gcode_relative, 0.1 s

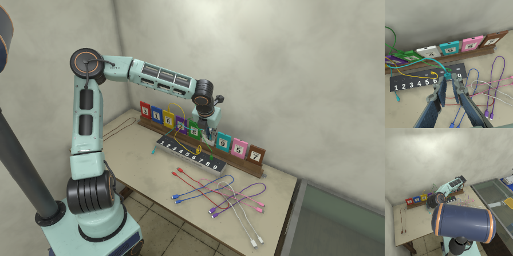R 540 -11 239, 37 10 -92, 28 -96 1, 15. Base. Camera -60 -457 865, 57 53 -62, 70 -72 3

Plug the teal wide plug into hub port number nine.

G91 G1 X3.9 Y-7.0 Z-19.2 A0.7 B-3.5 C-0.4 S0.0
